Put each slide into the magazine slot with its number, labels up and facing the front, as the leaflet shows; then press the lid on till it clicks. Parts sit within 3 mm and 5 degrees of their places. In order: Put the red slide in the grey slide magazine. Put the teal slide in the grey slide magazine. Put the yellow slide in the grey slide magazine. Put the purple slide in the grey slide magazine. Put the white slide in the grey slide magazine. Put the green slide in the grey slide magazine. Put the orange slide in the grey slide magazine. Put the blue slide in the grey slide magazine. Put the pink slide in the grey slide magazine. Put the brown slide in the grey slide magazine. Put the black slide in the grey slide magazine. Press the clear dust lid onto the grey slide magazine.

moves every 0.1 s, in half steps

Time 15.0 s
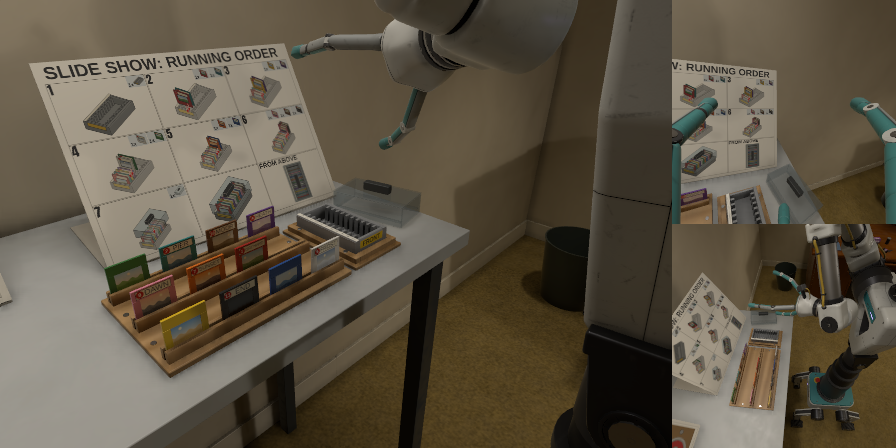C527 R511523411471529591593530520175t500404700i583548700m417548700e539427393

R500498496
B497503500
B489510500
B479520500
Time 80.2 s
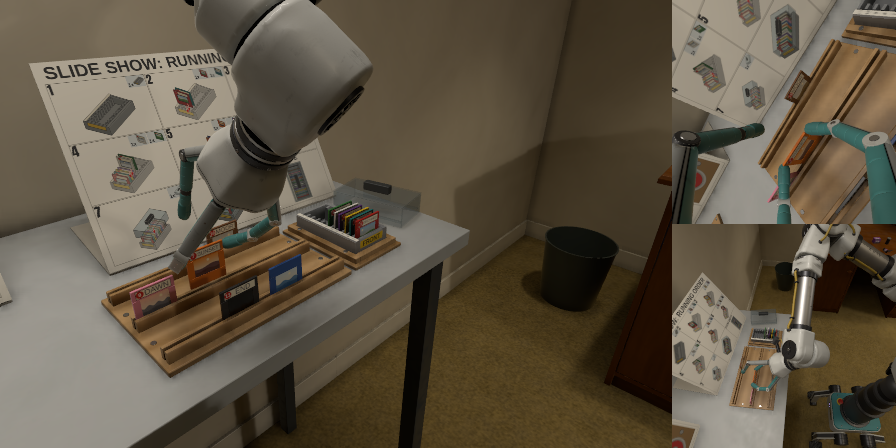C527 R460563373451572549551569449056t500466699i531518700m470518699e548460389

R537422537i497499499m502499500e581456525
R560452562e601478543
R577480583e614494554
R583490591e622504554
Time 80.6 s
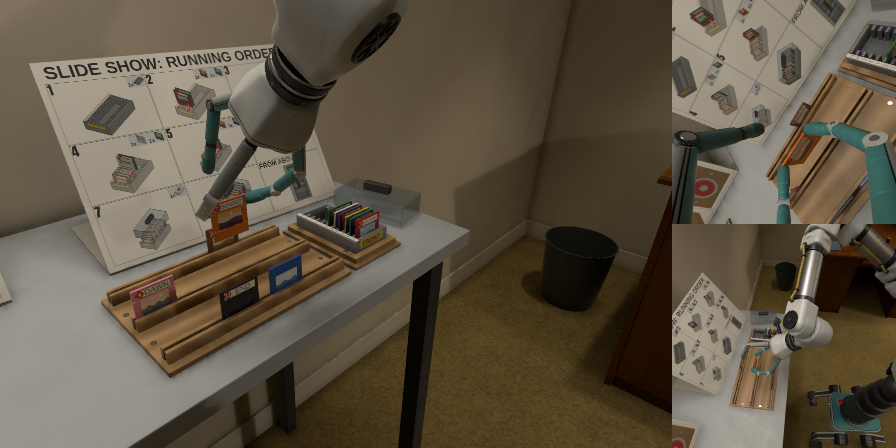C527 R468552383451572549551569449056t500466699i530517699m469517700e564454395

R585496589m503499500e626508548
R583496589e629516542
R583498587502500500500e635540544
R581496587m504500499e647562547
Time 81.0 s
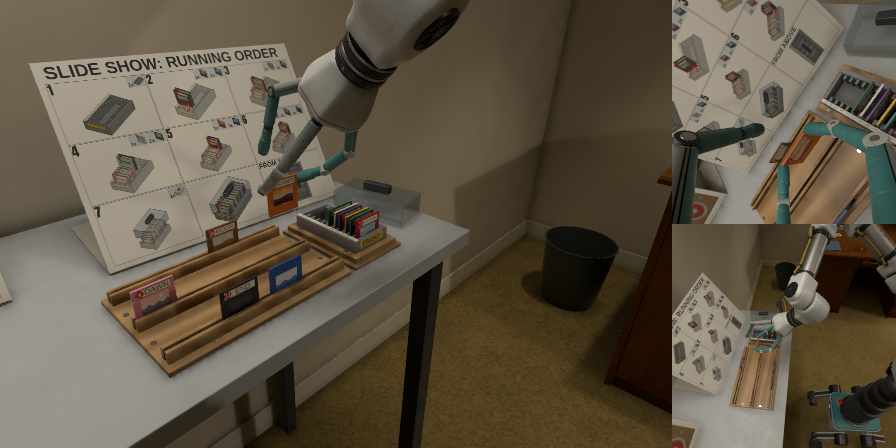C527 R483552399450572549551570449056t500466699i530517699m470517700e587457403

R581498587e651584543
R577502581
R560520558i497499500
R539536531e558556512
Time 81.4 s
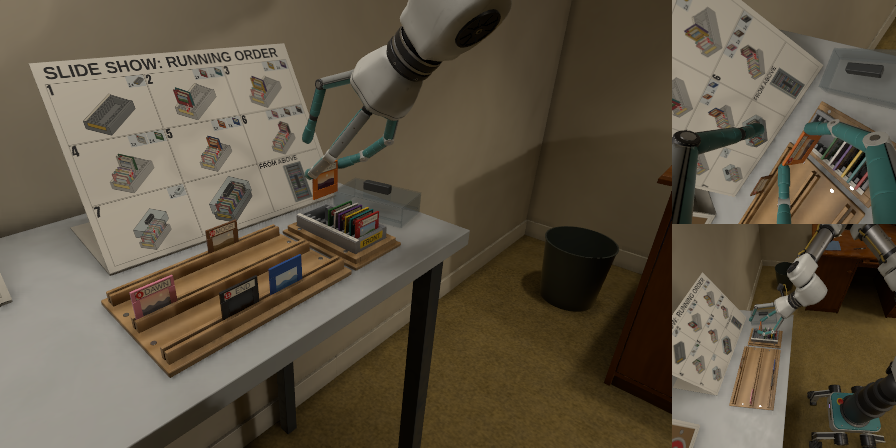C527 R497553413450572549551570450056t500466699i530517699m470517700e610469408

R518548509e528556515
R506548500
R502530496
hold
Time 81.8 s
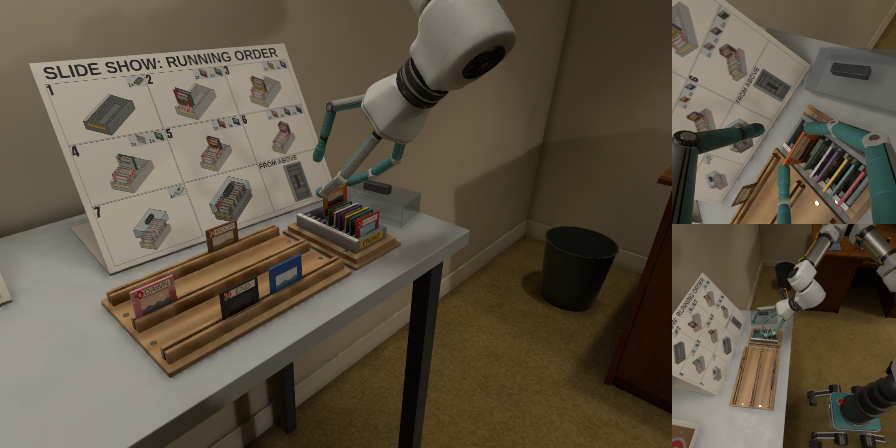C527 R499561415450572549551570450056t500466699i531517700m470517699e612477410

R500500496i496499499
hold
R500498498
hold
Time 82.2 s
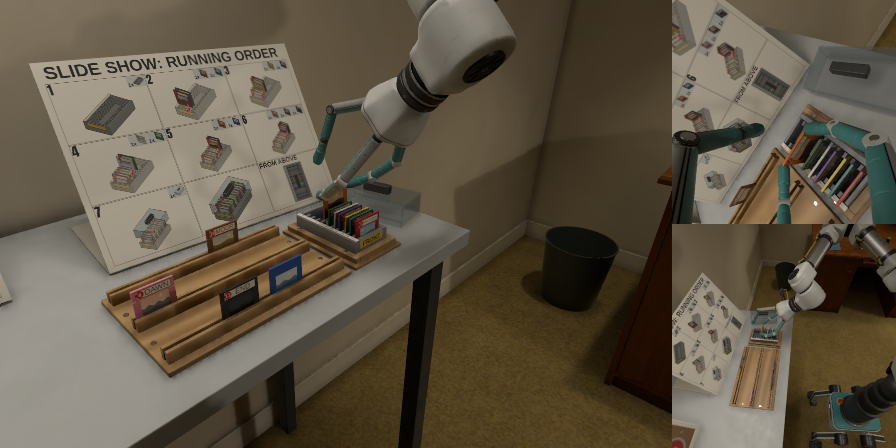C527 R499562415450572549551570450056t500466699i530517699m470517699e612477410

Ri496500500
R500502496
R500506496
R500510496m503499499
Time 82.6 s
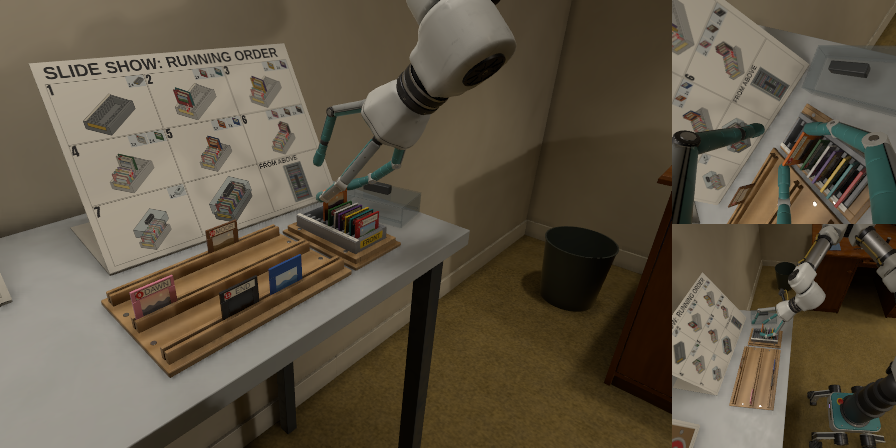C527 R499562415450571549551570450056t500466699i530517700m470517699e612477410

R500514496
R500518496498500500500
R500522496
R500524498
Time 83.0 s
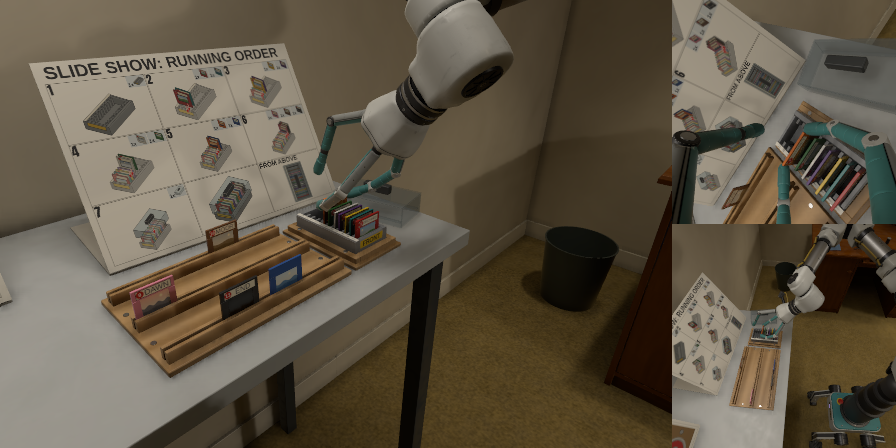C527 R499566415450572549551569449056t500466699i530517700m470517699e611479411

R500522498
R500516498m504499500
Ri495499499
hold
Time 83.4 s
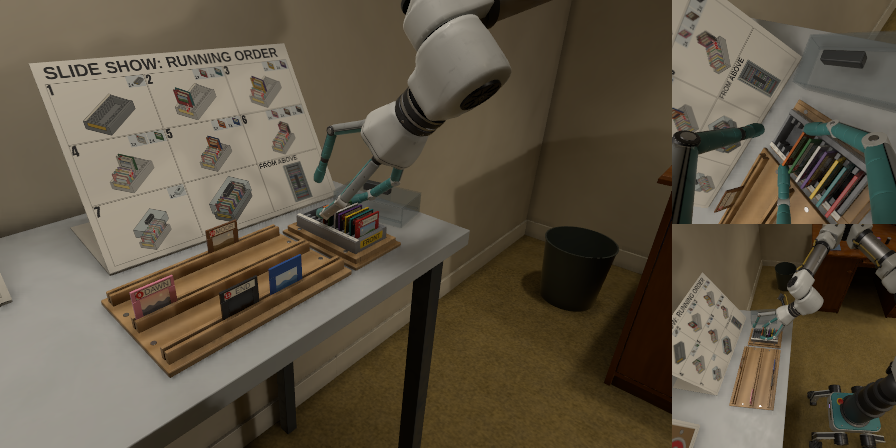C527 R499569415450572549551569449056t500466699i530517700m470517700e610481411

hold
Rt500497500i498501499m502501500
Rt500496500i500502499m500502500
Rt500496500i501502499
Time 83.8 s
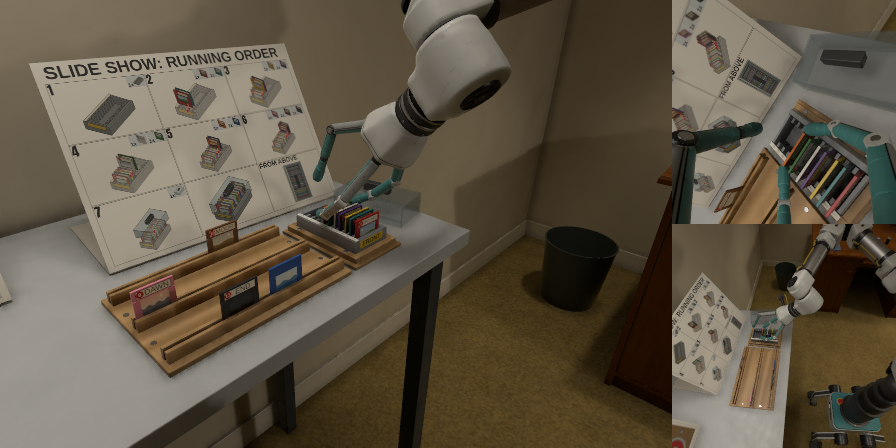C527 R499569415450572548551569449059t500463699i530518699m469518700e610481411

Ri501502499m499502499
Ri501502500
Ri502501501m499501500
Ri502500501m498500500
hold
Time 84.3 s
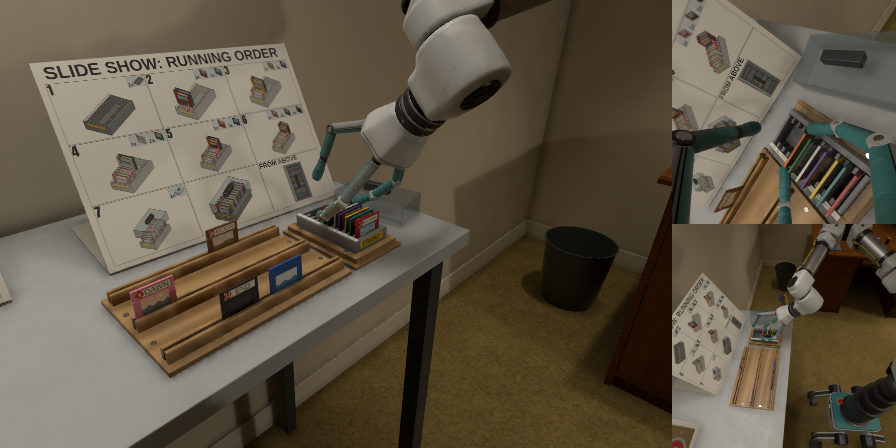C527 R499569415450572548551569449064t500462699i533520699m467519699e610481411

hold
R500474496e512490496
R498452494502496496500e514476492
R495440482511478480500e506458490
R491448470517458463500e488448488
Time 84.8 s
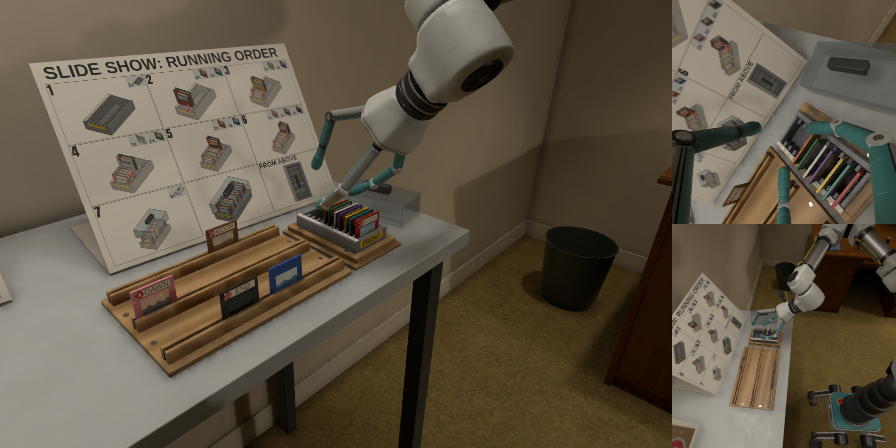C527 R499563414451573548555568452064t500462699i533520699m467519699e611477410

R485464459522440449500e470444487
R483480455522432445500e462462491
R484490453522426445500e464482497
R486496454520424445500
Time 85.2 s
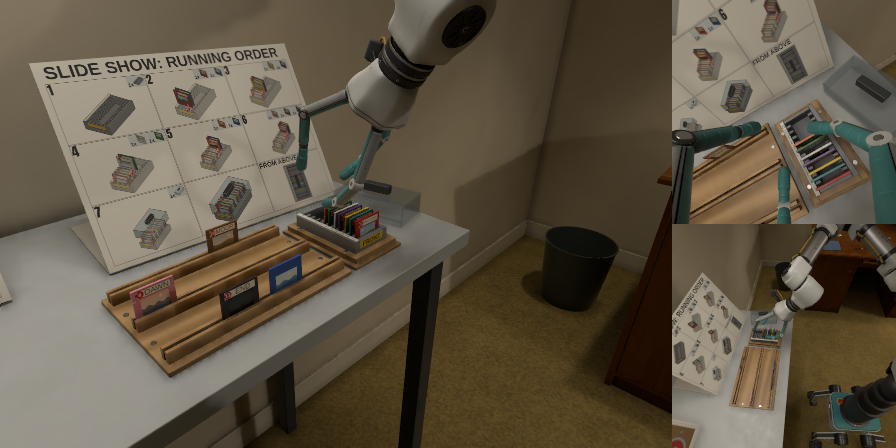C527 R497559407458581540586550488064t500462699i533520699m467519699e604469408

R486496452518420447500
R486496454516418450500
R484496453512416452500
R486498454510416454500
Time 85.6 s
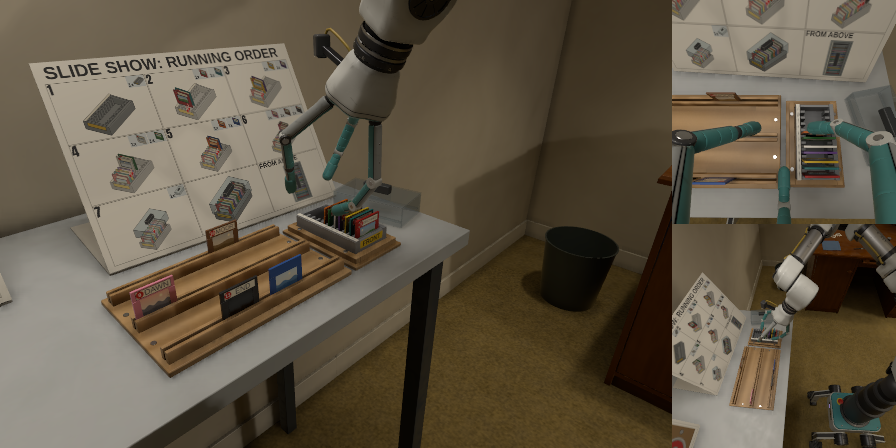C527 R495560398468590531591520537064t500462699i533520699m467519699e596465407

R486498454507414456500e458492495
R486498454505414460500e458496495
R484496453503412462500e458502497
R484498453501410464500e456510499
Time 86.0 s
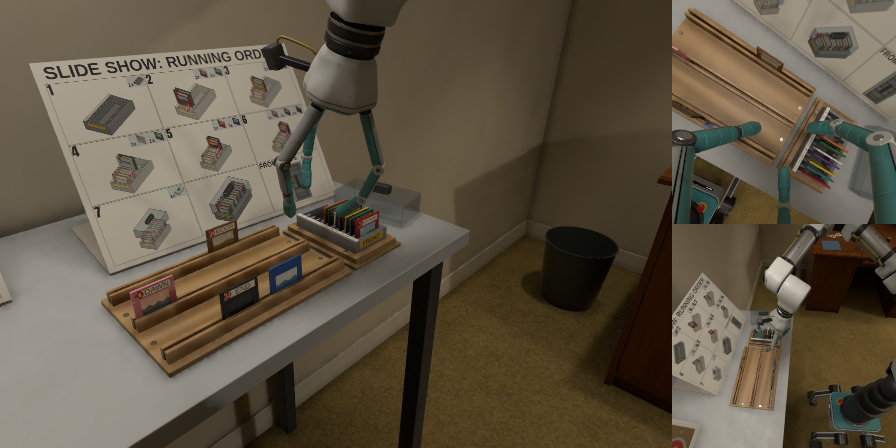C527 R493560390479596520562497578064t500462699i533520699m467519699e587464406

R484498453499408468500e456516499
R484498453495408470500e456518499
R486498454493408472500e456520499
R486500454491408474500
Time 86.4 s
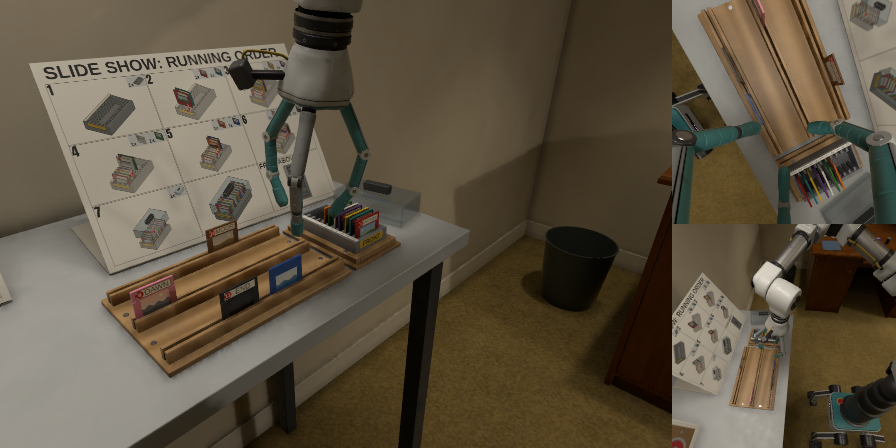C527 R491560381490599509510492599064t500462699i533520699m467519699e579466405

R484500453489408478500
R484500453485408479500
R483502455483408481500
R485508455482412485500e456534497
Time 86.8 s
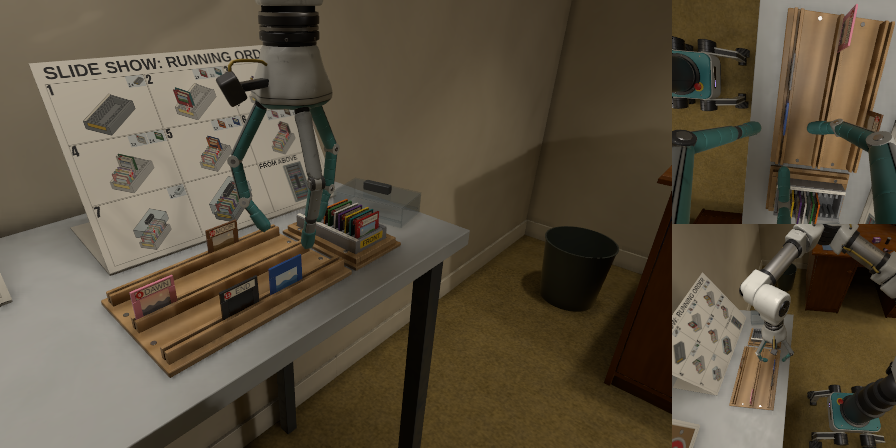C527 R489561373501600498456502590064t500462699i533520699m467519699e570471405

R491522466486432490500e464530497
R495530476490458494500
R498526486494480498500
hold
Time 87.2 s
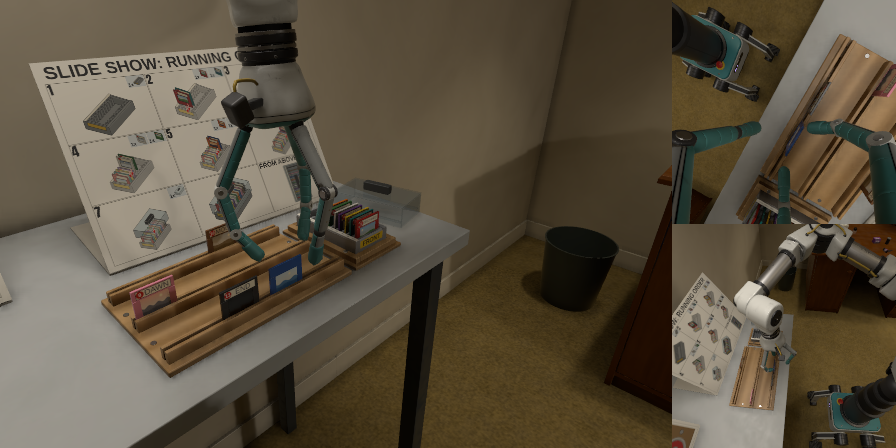C527 R488565368508599492430511571064t500462699i533520699m467519699e564476404

hold
hold
R502508496
R504518494
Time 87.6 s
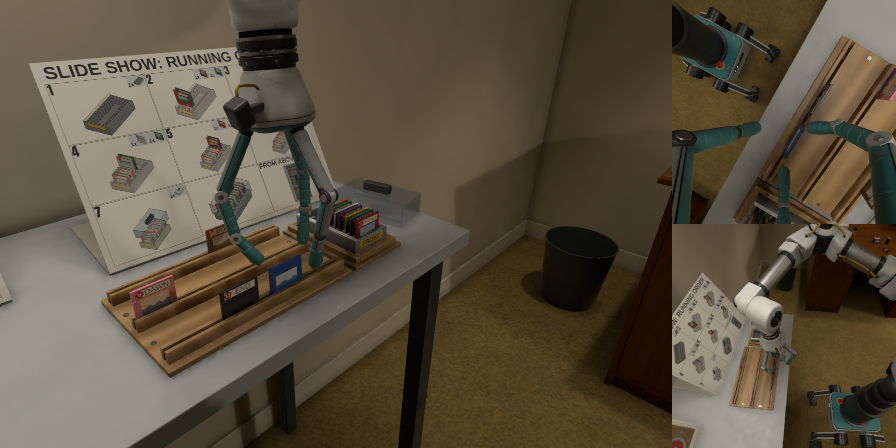C527 R488566368507599492429511570064t500462699i533520699m467519699e564476405

R504522496
R502520496
R502518496
R500516496
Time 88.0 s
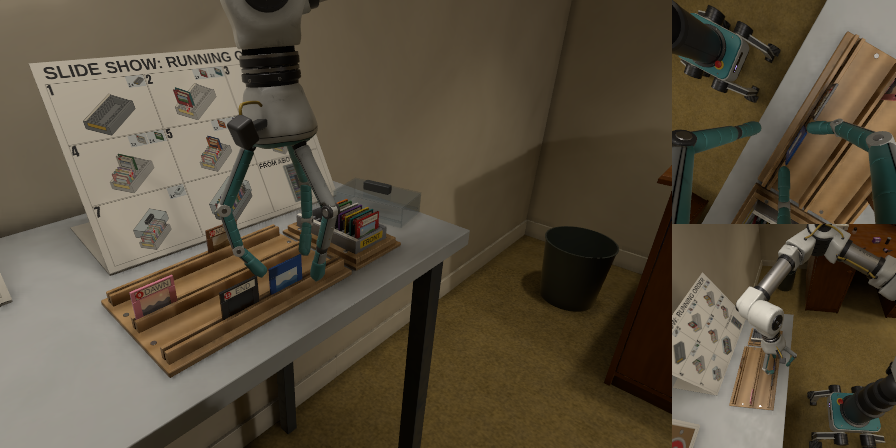C527 R488570368507599492429511570064t500462699i533520699m467519699e564478405

R500510498
R500504498
hold
Rt500503500i498498500m502499500
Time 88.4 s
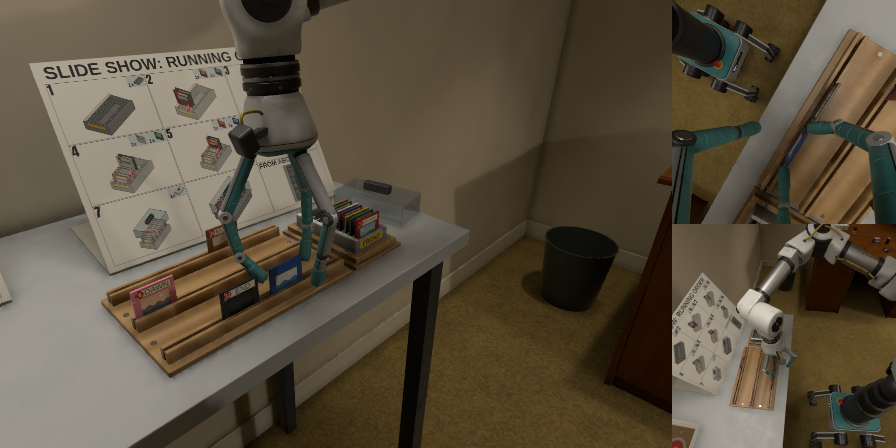C527 R488572368507599492429511570064t500462699i533520699m467519699e564479405

Rt500502500
Rt500506499i492495499m508495499
Rt500502500i498499500m503498500
Rt500504499i496498499m504498499
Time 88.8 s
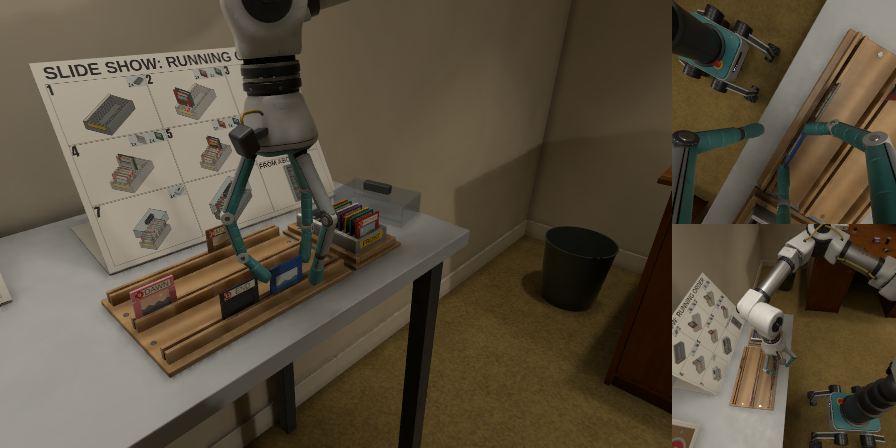C527 R489572368507599492429511570055t500467699i530516699m470517699e564479405

Rt500499501i500501501m501501501
hold
hold
hold
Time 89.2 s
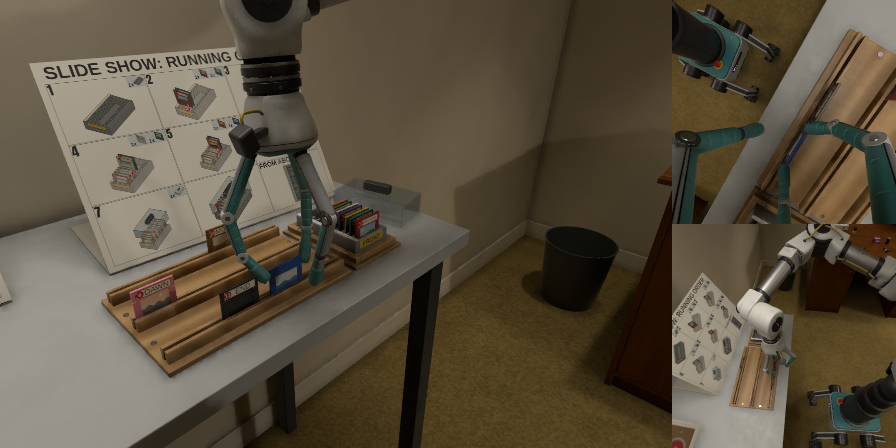C527 R489572368507599492429511570057t500466700i531517700m469518700e564479405

Ri498500500
Ri498500499
Rm502499500
R500496496i498500499m502499499
R500480496
R500454496
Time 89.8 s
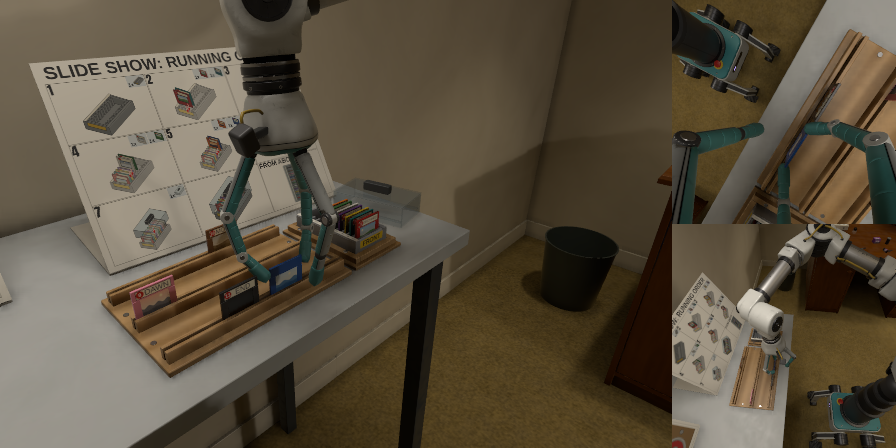C527 R489571368507599492429511570057t500466700i530517699m470517700e564479405

R500422500502504500500
R502402502502510500500i497499500e514452490
R503410518506538498500
R507436534508570498500m502500500
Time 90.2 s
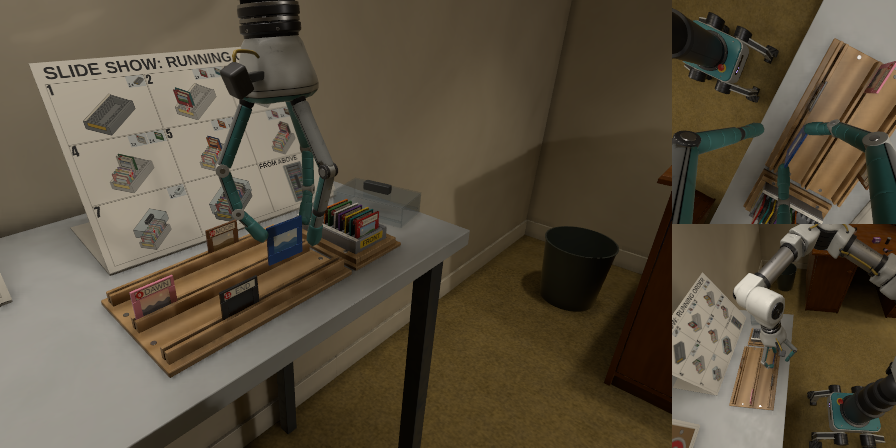C527 R489557369507600493435510576056t500466700i530517700m470517699e567471404

R508466550510594498500
R510486556510604498500m503500500e532480503
R510496558510606500500e532482503
R510500556510606500500e530480501
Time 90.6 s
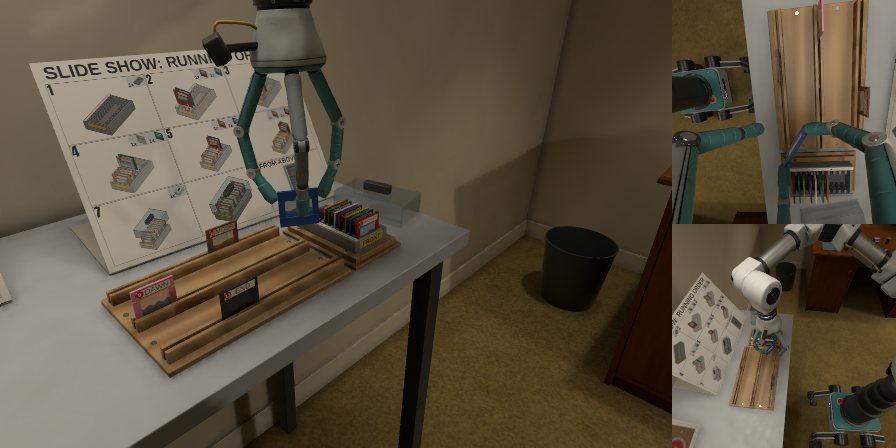C527 R490553377505600495481506598056t500466700i530517700m469517700e572467404

R508500556510608502500i497500499
R508498556508608502500
R508498556508608504500
R510498556508608504500m504499500
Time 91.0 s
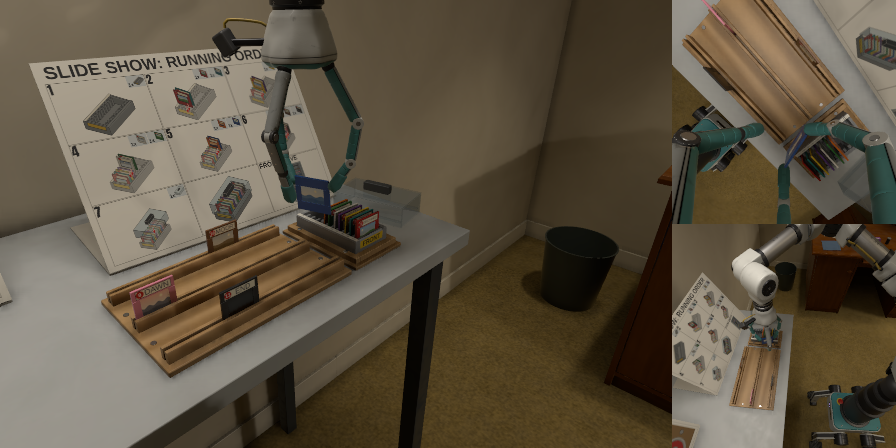C527 R491553388501600498545501589056t500466700i530517699m470518700e577464404

R510500556506608506500e528488501
R510500556506608506500m504499499e528502507
R510500556504608508500m504499499e528512511
R510500556504608508500
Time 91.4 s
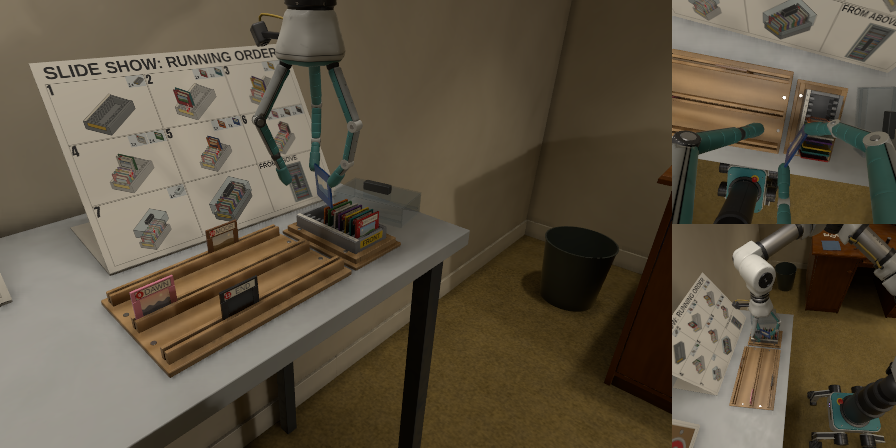C527 R493553400498600502593501536056t500466700i530517699m470517700e582464405

R508500556502606510500e526516511
R508498556502606510500e526522513
R510500556500606510500e524518511
R510502556500606510500
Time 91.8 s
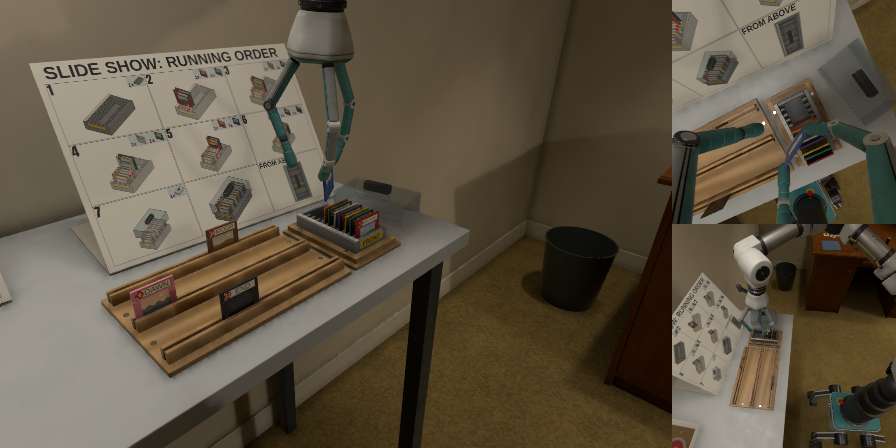C527 R494554409494600505598506480056t500466700i530517699m470517700e587466407

R509516544500590510500i496499500
R509534530500570508500e514530512
R508546514500542506500e508538514
R506550504e506540514
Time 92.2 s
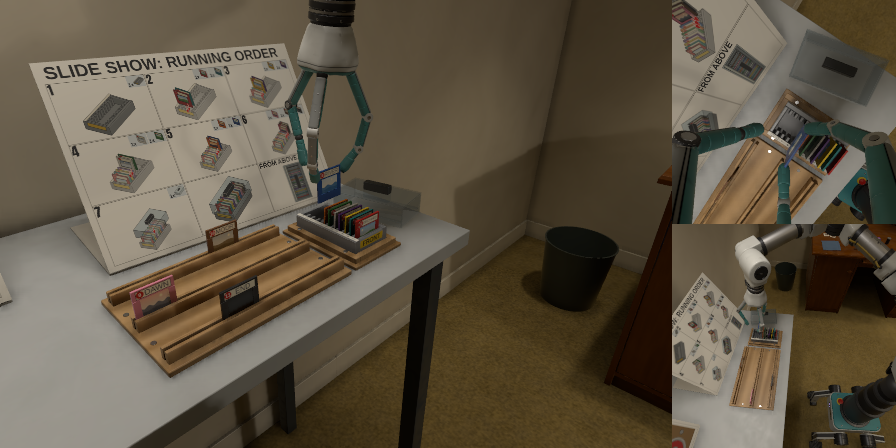C527 R496559418492599508572511432056t500466700i530517700m470517700e589470409

R502534498
R500516494
hold
hold
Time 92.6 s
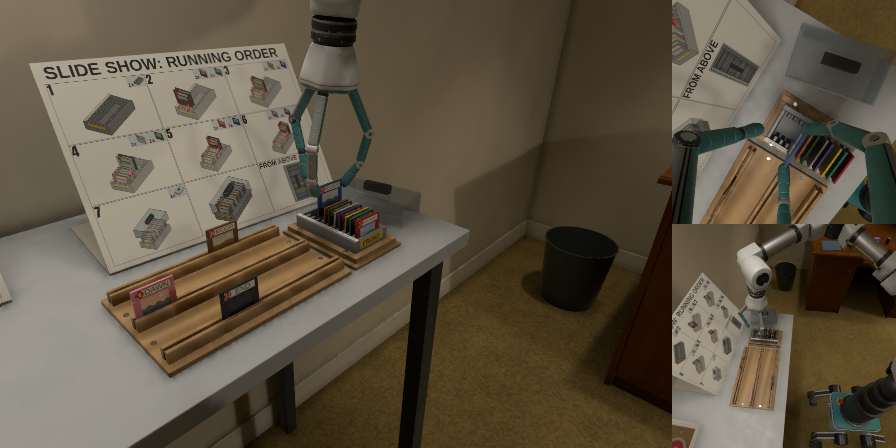C527 R496564418492599508571512430056t500466700i530517700m470517700e589472409

hold
R502502498502500500500
R502506496
R502512496i495499499
R500514496m504500499
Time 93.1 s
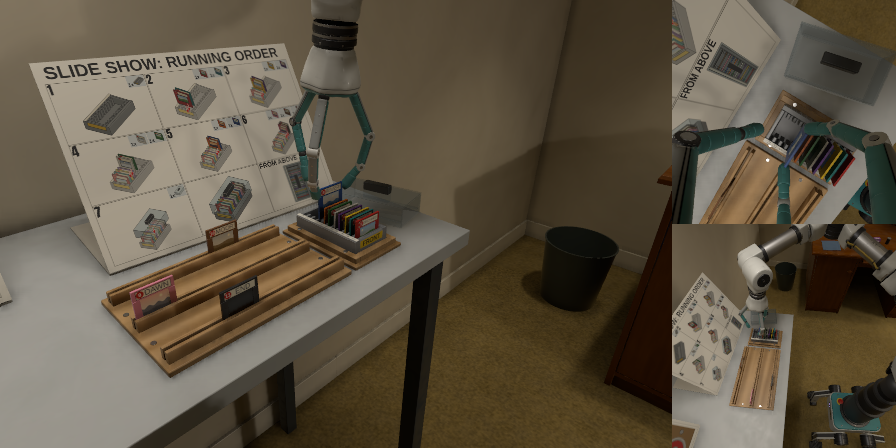C527 R496565418492599509571512430056t500466700i530517700m470517700e589473410

R500518498
R498520498
R498522498
R500522498
